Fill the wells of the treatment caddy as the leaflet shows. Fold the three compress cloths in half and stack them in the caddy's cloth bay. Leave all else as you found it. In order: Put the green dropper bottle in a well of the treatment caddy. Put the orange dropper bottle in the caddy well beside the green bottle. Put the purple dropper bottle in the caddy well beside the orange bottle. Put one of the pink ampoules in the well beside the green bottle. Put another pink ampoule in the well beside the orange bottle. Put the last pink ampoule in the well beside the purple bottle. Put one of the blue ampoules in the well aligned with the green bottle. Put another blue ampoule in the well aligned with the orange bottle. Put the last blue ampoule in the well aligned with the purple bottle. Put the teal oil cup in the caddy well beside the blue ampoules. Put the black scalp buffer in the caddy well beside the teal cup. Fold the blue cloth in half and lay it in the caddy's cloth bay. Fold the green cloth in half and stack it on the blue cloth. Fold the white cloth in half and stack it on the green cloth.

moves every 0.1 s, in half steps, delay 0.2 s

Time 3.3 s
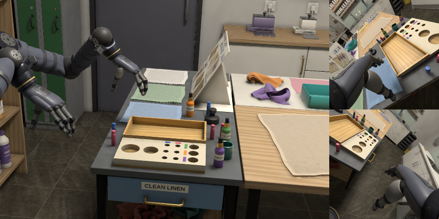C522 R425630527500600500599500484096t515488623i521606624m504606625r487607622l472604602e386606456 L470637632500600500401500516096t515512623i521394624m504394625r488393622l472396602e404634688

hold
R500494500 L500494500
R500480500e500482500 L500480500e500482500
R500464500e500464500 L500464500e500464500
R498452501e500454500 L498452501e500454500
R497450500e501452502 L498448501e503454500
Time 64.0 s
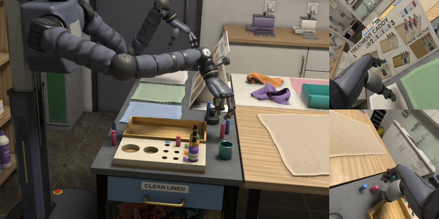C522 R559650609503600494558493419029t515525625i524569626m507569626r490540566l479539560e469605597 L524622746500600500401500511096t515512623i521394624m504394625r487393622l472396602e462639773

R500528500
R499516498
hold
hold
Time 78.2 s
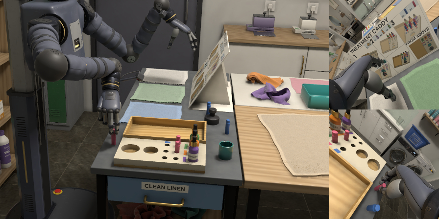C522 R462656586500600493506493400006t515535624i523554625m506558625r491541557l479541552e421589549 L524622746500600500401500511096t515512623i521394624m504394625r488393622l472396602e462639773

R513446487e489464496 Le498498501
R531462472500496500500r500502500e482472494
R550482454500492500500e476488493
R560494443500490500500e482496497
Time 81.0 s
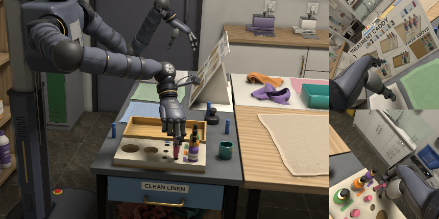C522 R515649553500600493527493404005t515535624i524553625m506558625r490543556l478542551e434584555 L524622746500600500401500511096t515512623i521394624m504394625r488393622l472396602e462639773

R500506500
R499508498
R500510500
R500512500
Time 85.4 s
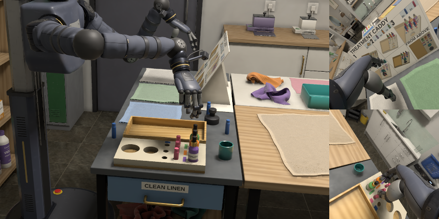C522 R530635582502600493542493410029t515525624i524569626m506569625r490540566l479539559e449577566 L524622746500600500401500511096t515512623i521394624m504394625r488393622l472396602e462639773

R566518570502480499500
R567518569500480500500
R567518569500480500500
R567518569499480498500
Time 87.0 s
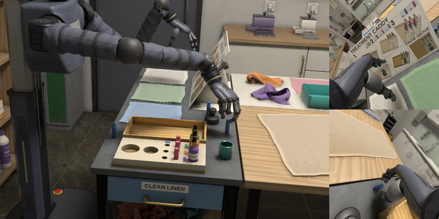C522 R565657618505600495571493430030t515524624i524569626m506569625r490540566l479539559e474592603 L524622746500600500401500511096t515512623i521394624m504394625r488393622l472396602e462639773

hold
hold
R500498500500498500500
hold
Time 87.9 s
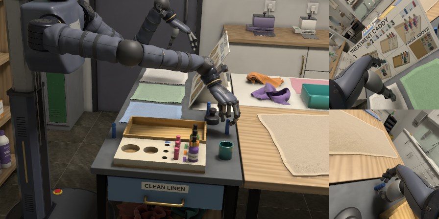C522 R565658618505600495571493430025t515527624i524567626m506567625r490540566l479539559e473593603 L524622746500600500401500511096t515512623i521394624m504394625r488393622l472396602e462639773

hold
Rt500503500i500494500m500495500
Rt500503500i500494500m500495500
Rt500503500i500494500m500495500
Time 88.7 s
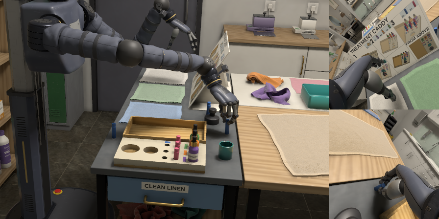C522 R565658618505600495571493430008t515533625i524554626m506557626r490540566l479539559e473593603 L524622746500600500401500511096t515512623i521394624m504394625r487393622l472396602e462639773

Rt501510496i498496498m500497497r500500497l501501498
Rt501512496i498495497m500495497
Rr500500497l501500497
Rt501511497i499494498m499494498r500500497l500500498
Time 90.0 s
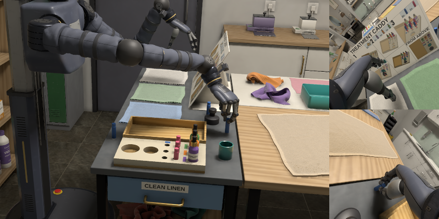C522 R565655618505600495571493430005t515535624i524553625m506556625r490541557l478541552e473591603 L524622746500600500401500511096t515512623i521394624m504394625r488393622l472396602e462639773

R484442490500502500500r500502499
R462456479500510500500
R442476470500516500500
R428490463500520500500
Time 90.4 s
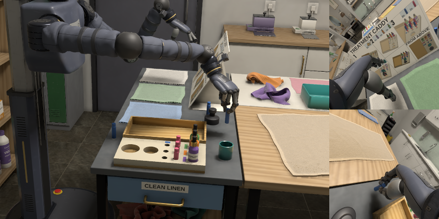C522 R562644617505600495570493429005t515535624i524553625m506556625r490543556l478541551e471584597 L524622746500600500401500511096t515512623i521394624m504394625r488393622l472396602e462639773

R423494460501522502500
R419498461500522503500e467486444
R419498461500520503500e463484445
R420496459501520502500e462490448
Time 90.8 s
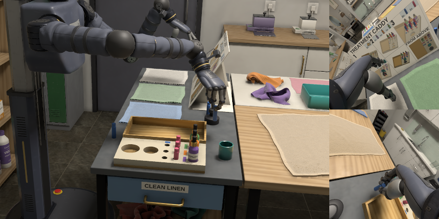C522 R547642609505600495559493419005t515535624i524553625m506556625r490543555l478541551e464581583 L524622746500600500401500511096t515512623i521394624m504394625r488393622l472396602e461638773

R419498458501522502500e458494449
R422496458498522501500
R422498455498522501500
R427498449500520503500
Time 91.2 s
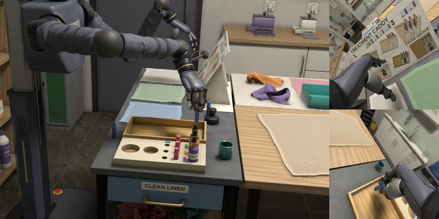C522 R530641601504600494546493411005t515535624i524553625m506556625r490543555l478541551e456579572 L524622746500600500401500511096t515512623i521394624m504394625r488393622l472396602e462639773

R433500441501518502500
R445502434501514502500
R456504430500512503500e451500463
R466508437498510501500e457500470
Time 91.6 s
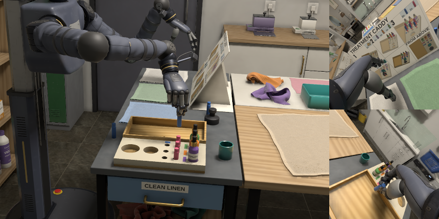C522 R515641589503600494533493406005t515535624i524553625m506556625r490543555l478541551e444580562 L524622746500600500401500511096t515512623i521394624m504394625r488393622l472396602e462639773

R475514451500508500500e467504478
R485526469e479508487
R493532485500502500500e493514495
R498532494e499510498
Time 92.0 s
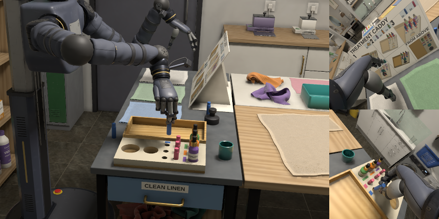C522 R508643577502600494527493404005t515535624i524553625m506556625r490543555l478541551e437580557 L524622746500600500401500511096t515512623i521394624m504394625r487393622l472396602e462639773

R499522498e504510502
R500510500e500504500
hold
hold
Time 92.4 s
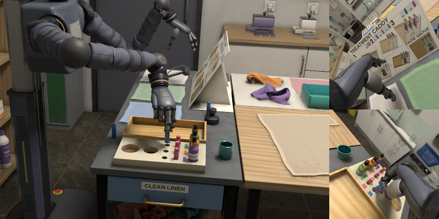C522 R508649576502600493526493404005t515535624i524553625m506556625r490543555l478541551e437582557 L524622746500600500401500511096t515512623i521394624m504394625r488393622l472396602e462639773

hold
R501504502
R503506503
R501508502
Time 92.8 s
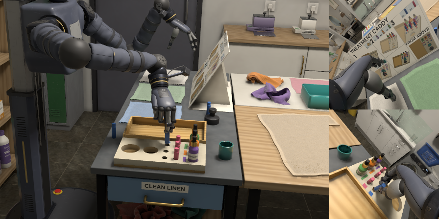C522 R508649576502600493526493404005t515535624i524553625m506556625r490543555l478541551e437582557 L524622746500600500401500511096t515512623i521394624m504394625r487393622l472396602e462639773

R500510500
R500512500
R500514500
R500514500
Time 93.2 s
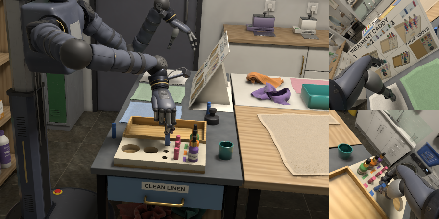C522 R508651576502600493526493404005t515535624i524553625m506556625r490543555l478541551e438583557 L524622746500600500401500511096t515512623i521394624m504394625r488393622l472396602e462639773

R500514500
R500514500
R500512500
R500508500
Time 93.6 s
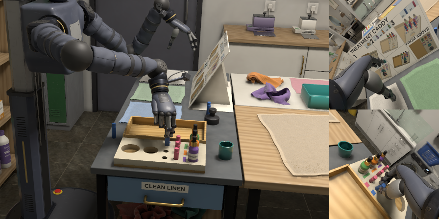C522 R508654576502600493526493404005t515535624i524553625m506556625r490543555l478541551e438585558 L524622746500600500401500511096t515512623i521394624m504394625r487393622l472396602e462639773

hold
hold
hold
Rt500505498i499497499m500497498
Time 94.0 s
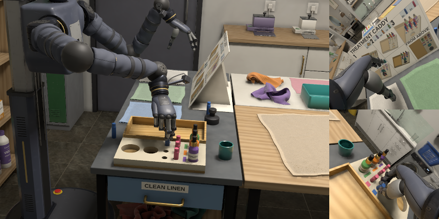C522 R508656576502600493526493404005t515535624i524553625m506556625r490543555l478541551e439585558 L524622746500600500401500511096t515512623i521394624m504394625r487393622l472396602e462639773

Rt500501500i500499500m500499500
Rt500499500i500502500m500502500
Rt500498500i500503500m500503500
Rt500497500i500504500m500504500
Rt500492500i500512500m500508500r500499502l500499501
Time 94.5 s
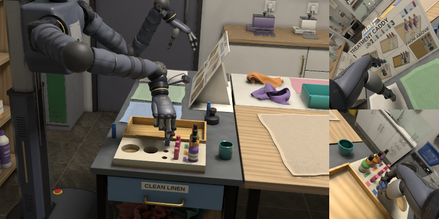C522 R508656576502600493526493404008t515533624i524554626m506558625r490543555l478541551e439585558 L524622746500600500401500511096t515512623i521394624m504394625r487393622l472396602e462639773

Rt500495500r500496503l500499504
Rt500498500i500507500r500499505l500499503
Rr500499504l501499505
Rr500500506l501499504
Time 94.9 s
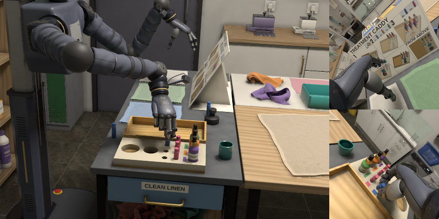C522 R508656576502600493526493404024t515527624i524565626m506566625r490541558l478540554e439585558 L524622746500600500401500511096t515512623i521394624m504394625r488393622l472396602e462639773

Rl501499504
Rr500500504l500500502
Rr500500502l500500501
Rl500500501
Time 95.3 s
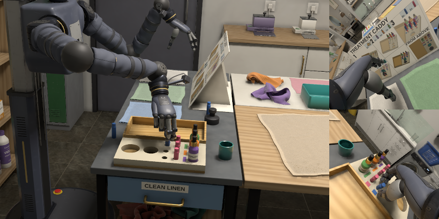C522 R508656576502600493526493404024t515528624i524566626m506566625r490540564l479539559e439585558 L524622746500600500401500511096t515512623i521394624m504394625r488393622l472396602e462639773

hold
R498494501
R498486501
R500474500
R500462500
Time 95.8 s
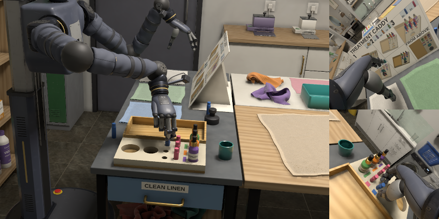C522 R508654576502600493526493404024t515528624i524566626m506566625r490540566l478539560e438585558 L524622746500600500401500511096t515512623i521394624m504394625r488393622l472396602e462639773

R504454507500498500500t500497500i499503500m500503500
R509452521500494500500
R517462540500484500500i500502500e519478513
R527480558500474500500
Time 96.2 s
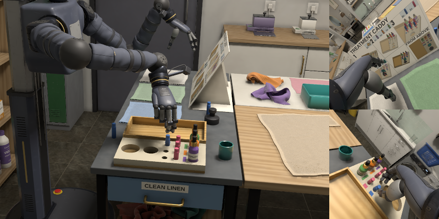C522 R509645578502600494528493404028t515526624i523568626m506569625r490540566l478539560e438582557 L524622746500600500401500511096t515512623i521394624m504394625r487393622l472396602e462639773

R534494573500466500500
R538502580500464500500
R540500584500464500500
R540500584500462500500e542494535
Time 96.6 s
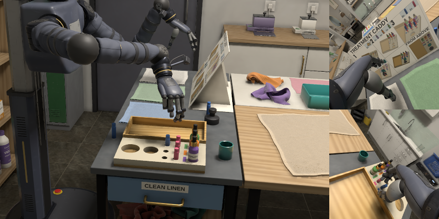C522 R516643592503600494549493413029t515525624i524569626m506569625r490540566l478539560e445580562 L524622746500600500401500511096t515512623i521394624m504394625r488393622l472396602e462639773

R539500585500462500500e539492535
R537500583500464500500e536494535
R537500583502464499500e536498538
R538500580502464499500
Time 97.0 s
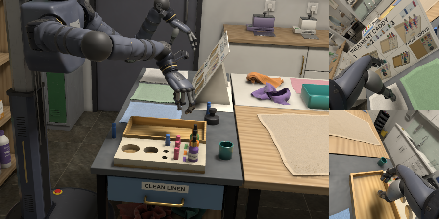C522 R524643610504600495571493430029t515525624i524569626m506569625r490540566l478539560e453579570 L524622746500600500401500511096t515512623i521394624m504394625r487393622l472396602e462639773

R537500576502466499500
R533502569502472499500
R531502566500476500500
R532502564500482500500e532500546
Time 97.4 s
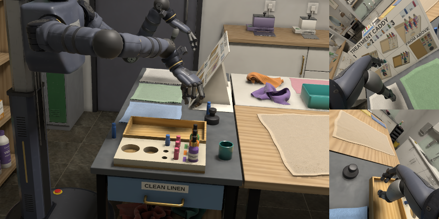C522 R532643627506600496586493449029t515525624i524569626m506569625r490540566l478539560e460580578 L524622746500600500401500511096t515512623i521394624m504394625r488393622l472396602e462639773

R533504566502484499500e531498547
R533506566502484499500
R533506566500484500500
R533504566499484498500
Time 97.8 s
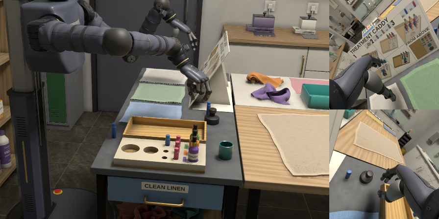C522 R539644641506600497592494461029t515525624i524569626m506569625r490540566l478539560e467580588 L524622746500600500401500511096t515512623i521394624m504394625r488393622l472396602e462639773

R533504566500484497500
R532506564502484499500
R529508557502486499500e518506547
R522512546502488499500
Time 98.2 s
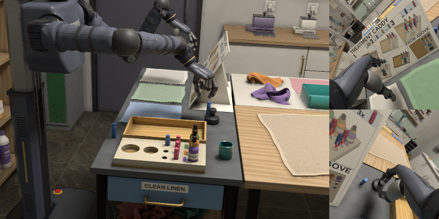C522 R547645655506600498596493472029t515525624i524569626m506569625r490540566l478539560e472583599 L524622746500600500401500511096t515512623i521394624m504394625r487393622l472396602e462639773

R517520533500492500500
R510532518500496500500
R505538509
R503540503
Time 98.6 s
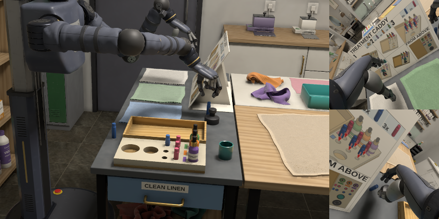C522 R550650663506600498597494478029t515525624i524569626m506569625r490540566l478539560e475586606 L524622746500600500401500511096t515512623i521394624m504394625r487393622l472396602e462639773

R500536500
R499528498
R499516498
hold
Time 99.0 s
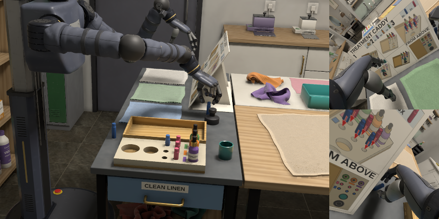C522 R551657663506600498597493478029t515525624i524569626m506569625r490540566l478539560e475590607 L524622746500600500401500511096t515512623i521394624m504394625r488393622l472396602e462639773

R500500500
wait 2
R502500499t500503500i500498500m500499500
Rt501507499i499496499m500497499r500500498l501500498
R502500499t500505500i500494500m500495500r500500501l501500500
Rt500504500i500495500m500495500r500500501
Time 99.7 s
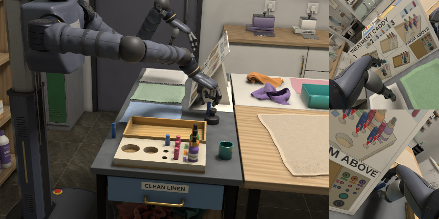C522 R551658663507600499597493478027t515526624i524568626m506569625r490540566l478539560e475591607 L524622746500600500401500511096t515512623i521394624m504394625r488393622l472396602e462639773

Ri500496500m500496500r500500501l500500501
Rt500503500i500494500m500495500
Rt500503500m500495500
Rt500504500i500495500m500495500
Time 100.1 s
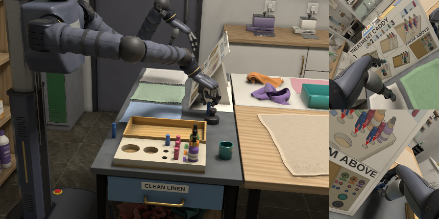C522 R551658663507600499597493478016t515531624i524561625m506563625r490540566l479539560e475591607 L524622746500600500401500511096t515512623i521394624m504394625r488393622l472396602e462639773

Rt500504500i500494500m500495500
Rt500504500i500494500m500495500
Rt500501499i500498499m500499499
Rt500506498i499498498m500498498r500500499l500500499
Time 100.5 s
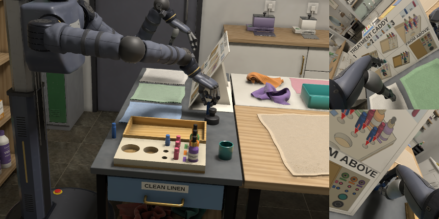C522 R551658663507600499597493478007t515534625i524556626m506557626r490540566l479539560e475591607 L524622746500600500401500511096t515512623i521394624m504394625r488393622l472396602e462639773

Rt501511496i498497498m500497498r500500497l500500497
Rt501512496i498496498m500496498l501500497
Ri499495498m500495498r500500497
Rt501510497r500500497l501501497
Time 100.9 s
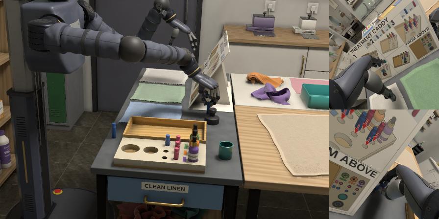C522 R551658663507600499597493478006t515535624i524555625m506557625r490540564l479539558e475591607 L524622746500600500401500511096t515512623i521394624m504394625r488393622l472396602e462639773

Rr500500497
Rr500500497l500500498
R500498500r500500497l500500498
R500490500
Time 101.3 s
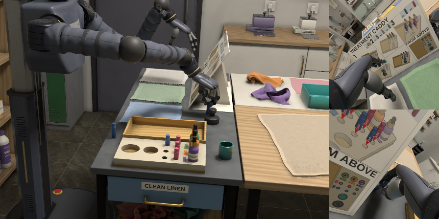C522 R551658663507600499597493478005t515536624i524555625m506557625r490540561l479540555e475591607 L524622746500600500401500511096t515512623i521394624m504394625r487393622l472396602e462639773

R500480500e500482500
R499468498r500501498l500501498 Le499500498
R497456500
R497446500e499470496
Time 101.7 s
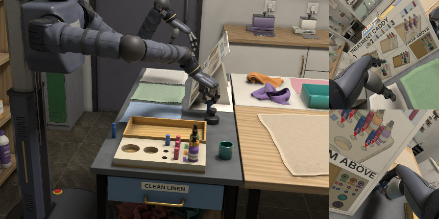C522 R551655663507600499597493478005t515536624i524555625m506557625r490540558l479540553e475588607 L524622746500600500401500511096t515512623i521394624m504394625r487393622l472396602e461638773

R502434499r499501499l500501499e498460494
R491440486500502500500e493462482
R480446472500504500500e488470466
R466468453500508500500r500502499e482476453
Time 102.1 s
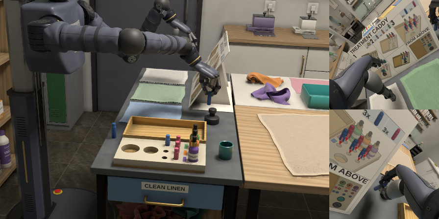C522 R551644662507600499597493478005t515536624i524555625m506557625r490541556l478541551e474581604 L524622746500600500401500511096t515512623i521394624m504394625r488393622l472396602e462639773

R458488436500512500500
R453500427500514500500
R453500427500512500500
R455500426500510503500
